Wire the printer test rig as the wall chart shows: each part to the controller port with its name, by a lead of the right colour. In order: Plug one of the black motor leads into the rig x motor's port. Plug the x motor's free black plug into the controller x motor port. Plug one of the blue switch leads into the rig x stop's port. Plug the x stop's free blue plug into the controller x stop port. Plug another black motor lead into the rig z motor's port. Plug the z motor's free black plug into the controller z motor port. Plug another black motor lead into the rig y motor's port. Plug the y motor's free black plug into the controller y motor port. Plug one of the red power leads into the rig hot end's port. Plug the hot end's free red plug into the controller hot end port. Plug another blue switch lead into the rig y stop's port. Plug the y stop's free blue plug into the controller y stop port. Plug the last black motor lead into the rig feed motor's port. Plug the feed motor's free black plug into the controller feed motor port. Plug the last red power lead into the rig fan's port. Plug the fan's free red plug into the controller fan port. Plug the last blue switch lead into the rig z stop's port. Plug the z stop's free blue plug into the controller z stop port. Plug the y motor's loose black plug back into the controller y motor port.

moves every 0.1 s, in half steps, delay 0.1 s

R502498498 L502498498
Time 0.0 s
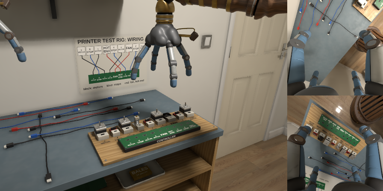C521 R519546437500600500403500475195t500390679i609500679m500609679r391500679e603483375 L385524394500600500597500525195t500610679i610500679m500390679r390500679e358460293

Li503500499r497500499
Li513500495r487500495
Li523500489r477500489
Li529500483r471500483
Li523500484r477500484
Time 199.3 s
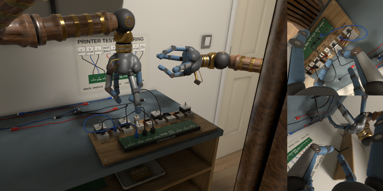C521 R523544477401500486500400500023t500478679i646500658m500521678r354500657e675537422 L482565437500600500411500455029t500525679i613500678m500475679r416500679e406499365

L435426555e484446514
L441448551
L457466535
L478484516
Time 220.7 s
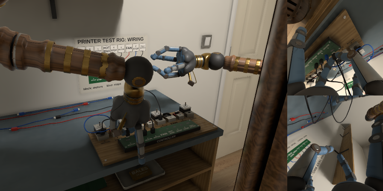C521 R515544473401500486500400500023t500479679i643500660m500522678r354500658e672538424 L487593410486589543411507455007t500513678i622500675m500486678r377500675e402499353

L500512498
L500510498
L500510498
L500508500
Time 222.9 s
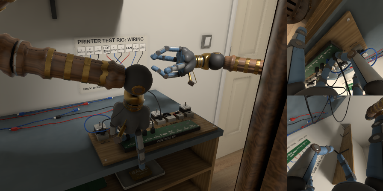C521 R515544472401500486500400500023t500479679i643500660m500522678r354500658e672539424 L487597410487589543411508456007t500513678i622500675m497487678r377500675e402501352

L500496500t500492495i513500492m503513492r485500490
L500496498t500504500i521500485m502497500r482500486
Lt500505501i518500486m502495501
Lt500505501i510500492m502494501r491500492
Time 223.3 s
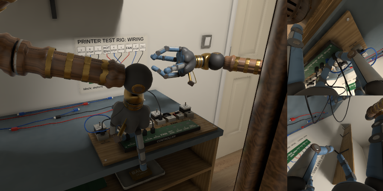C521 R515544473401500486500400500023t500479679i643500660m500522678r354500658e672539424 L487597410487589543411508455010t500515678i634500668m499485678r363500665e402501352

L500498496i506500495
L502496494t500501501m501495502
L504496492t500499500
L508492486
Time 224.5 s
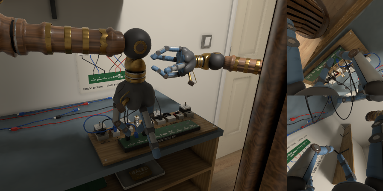C521 R515544473401500486500400500023t500479679i643500660m500522678r354500658e672539424 L494581395499600503411500455018t500519679i646500658m500481679r354500657e401498352

hold
L500500498
Lt500502500i503500496m500497500
Lt500503500i502500497r505500503
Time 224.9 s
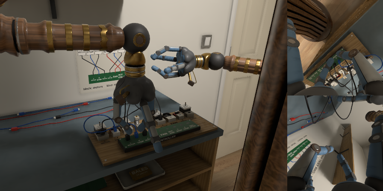C521 R515544473401500486500400500023t500479679i643500660m500522678r354500658e672539424 L495580395499600500411499455018t500519679i646500658m500481679r354500657e401499352

Lt500503500i485500512r518500513
Li483500513r518500513
Li482500513r518500512
Li481500511r519500510
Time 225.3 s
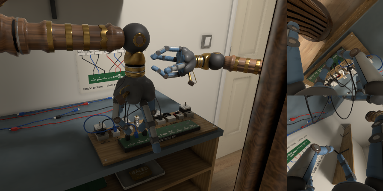C521 R515544473401500486500400500023t500479679i643500660m500522678r354500658e672539424 L494580395499600500411499455024t500522679i631500668m500478679r372500670e401498352

Li482500509r517500508
Li484500508r514500506
Li488500505r511500504
Li490500503r509500502
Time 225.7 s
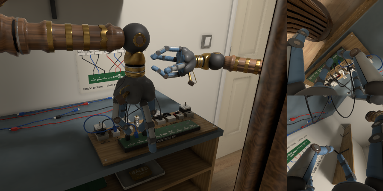C521 R515544473401500486500400500023t500479679i643500660m500522678r354500658e672539424 L494580395499600500411499455024t500522679i612500678m500478679r391500679e401498352

Lr507500501
Li494500501r506500501
Li494500501r507500501
Li494500501r507500500
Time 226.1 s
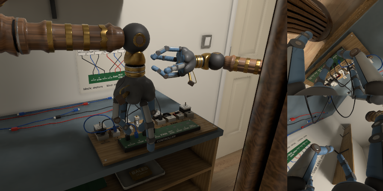C521 R515544473401500486500400500023t500479679i643500660m500522678r354500658e672539424 L494580395499600500411499455024t500522679i604500680m500478679r398500680e401498352

L500484500i494500500r506500500
L498458502i494500500r506500500
L492432516500494498500i494500500r507500500
L483414536502488496500i494500500r507500500
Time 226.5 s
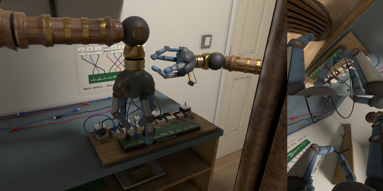C521 R515544473401500486500400500023t500479679i643500660m500522678r354500658e672539424 L494572397500600500412500453024t500522679i595500680m500478679r408500680e400495353

L469422563512474492500i494500500r506500499
L452446593526458490500i494500499r506500499
L442464611534450489500i494500499r505500499
L440472617534446489500i494500499
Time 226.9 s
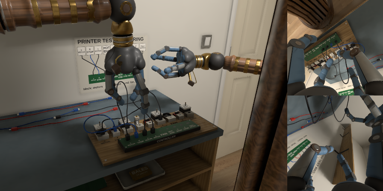C521 R515544473401500486500400500023t500479679i643500660m500522678r354500658e672539424 L486559413504599513425512435024t500522679i589500680m500478679r415500680e397492347

L440474619534446489500i495500499
L442474619534446489500r501500500e514542480
L450476601528454491500e514538492
L465482573522466492500i499500500e514532498
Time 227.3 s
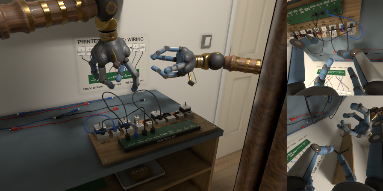C521 R515544473401500486500400500023t500479679i643500660m500522678r354500658e672538424 L472553442502592539460536416024t500522679i583500679m500478679r417500679e400501340

R502498498 L479490542516480496500
hold
hold
hold
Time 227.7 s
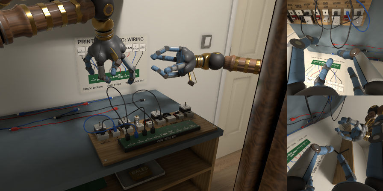C521 R515544473401500486500400500023t500479679i643500660m500522678r354500658e672538424 L469552448500589545468542415024t500522679i582500679m500478679r417500679e401504339

hold
hold
hold
hold
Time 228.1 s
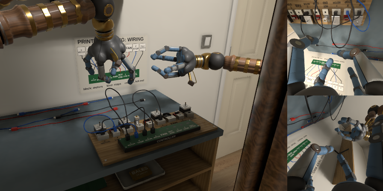C521 R515544473401500486500400500023t500479679i643500660m500522678r354500658e672538424 L469552448500589545468543415024t500522679i582500679m500478679r417500679e401504339

hold
R522498508 L504518516488488496500t500498500i518500500m500501500r483500499
R546498521 L505542538474474490500t500497498i563500479m500504498r437500479
R575500537e526490484 L509572562468458485500t500487493i555500482m500519490r444500482
R593502546e532484485 L511594578470446483500t500497500i541500479m500503500r459500479
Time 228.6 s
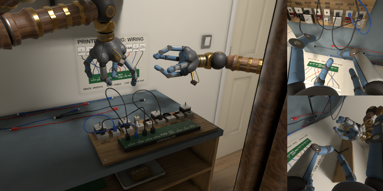C521 R520543475401501487499400500023t500479679i643500660m500522678r354500658e674538422 L469556452500593536478535409022t500521679i605500678m500479678r395500678e404506348

R583498540e524486486 L504598584472448487500t500492496i510500493m500512493r491500493
R556496525e512492492 L493592582472456493500t500507504i506500495m500492505r494500495
R526496510e504496500 L485572580476462496500t500499500i501500499m500502500r499500499
R508498500e498500504 L479552580480466498500t500490494i496500504m500514491r504500504
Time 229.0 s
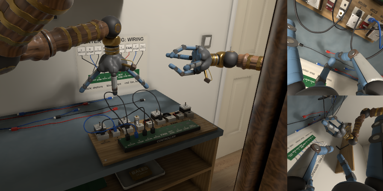C521 R537544484401500487500400500023t500479679i643500660m500522678r354500658e680535419 L470578469500599513517512402003t500513675i644500659m500490673r356500659e417514370

Re496502504 L475538580484468500500t500500501i501500499m500499501r500500499
L479528570492472500500t500494497i496500503m500509495r503500503
L485520552500476502500t500507505i503500497m500488507r496500497
L490508526504486502500
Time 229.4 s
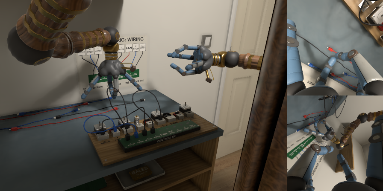C521 R538544484401500486500400500023t500479679i643500660m500522678r354500658e680535418 L465588488501600498543498410000t500511675i642500661m500493673r357500660e431513391

R498498496
Lt500503501r498500498
hold
hold
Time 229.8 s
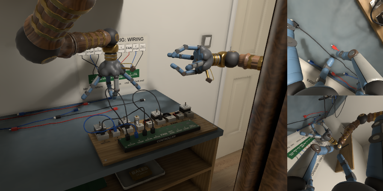C521 R538544484401500486500400500023t500479679i643500660m500522678r354500658e680535418 L464589490500600500547500412015t500517679i645500658m500482679r356500659e431513391

L500500498r497500497
L500504498500498500500t500503500m500497500
L502518496500492500500e508502506
L504532496500488500500t500503500m500497500
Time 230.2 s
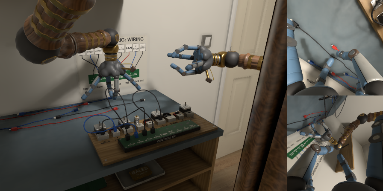C521 R538544484401500486500400500023t500479679i643500660m500522678r354500658e680535418 L464590490500600500548500412019t500519679i645500658m500481679r356500660e431513391

L504538494500486500500
L504538496500486500500
L502538496502492500500
L500536496
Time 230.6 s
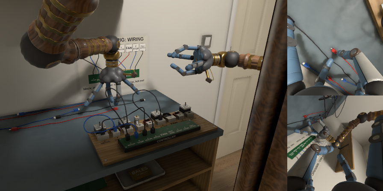C521 R538544484401500486500400500023t500479679i643500660m500522678r354500658e680535418 L466599490500600499556499417023t500521679i645500658m500479679r356500660e434518391

L498528496
L500518498
L500512498
L498506496
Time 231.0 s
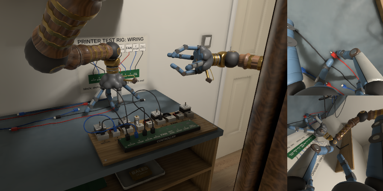C521 R538544484401500486500400500023t500479679i643500660m500522678r354500658e680535418 L465605490500600500557500418023t500521679i645500658m500479679r356500660e436519390

L498502496
hold
hold
Lt500497500m500503500r498500498
Lt500496500m500504500
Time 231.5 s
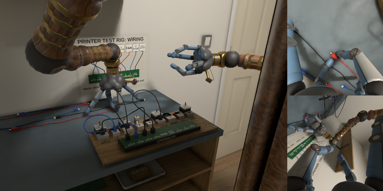C521 R538544484401500486500400500023t500479679i643500660m500522678r354500658e680535418 L465605489500600500557500418022t500521679i645500658m500479679r356500660e436520390

L500502498t500496500m500504500
Lt500496500m500505500
Lt500496500m500504500
Lt500496500m500504500
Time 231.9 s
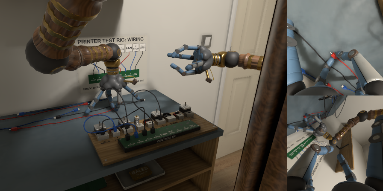C521 R538544484401500486500400500023t500479679i643500660m500522678r354500658e680535418 L466605490500600500557500418011t500515679i645500658m500485679r357500661e436520390

Lt500496500m500505500
Lt500498499m500504498
Lt500495496i495500504m500509494r500499500
Lt500491494i492500506m500514491r504500504
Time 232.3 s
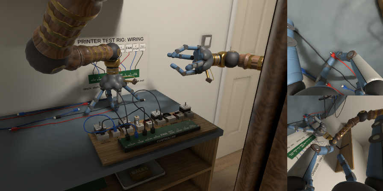C521 R538544484401500486500400500023t500479679i643500660m500522678r354500658e680535418 L466605490500600500557500418008t500514679i645500658m500486679r357500661e436520390

Li492500506r508500506
Li492500506r509500507
Li492500506r508500506
Li492500505r508500505
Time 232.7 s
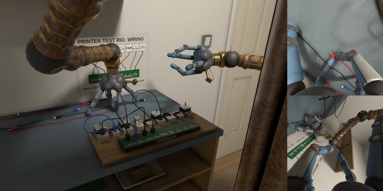C521 R538544484401500486500400500023t500479679i643500660m500522678r354500658e680535418 L466606489500600500557500418007t500513678i634500666m500487678r366500668e436520390

Li492500505r504500503
L498498498i492500505r503500502
L498490498i493500504r504500502
L500474496t500491495i492500504r501500501
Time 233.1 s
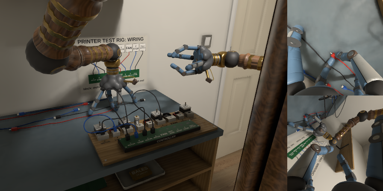C521 R538544484401500486500400500023t500479679i643500660m500522678r354500658e680535418 L466605489500600500557500418007t500514678i626500671m500487678r371500671e436520390

L504446486i492500504r502500501
L511424472r503500501
L525420446500502500500i495500503r502500501e466488475
L535422425498506500500r503500501
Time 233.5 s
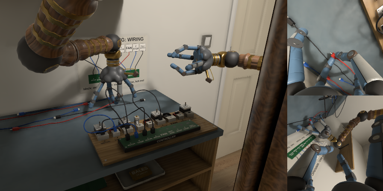C521 R538544484401500486500400500023t500479679i643500660m500522678r354500658e680535418 L469591484500600501556501417007t500513678i617500676m500487678r376500674e430518386

L539418421498508500500r504500502
L539412429498510500500
L535402449496510500500r504500502e480472504
L531390473496508498500e486456526
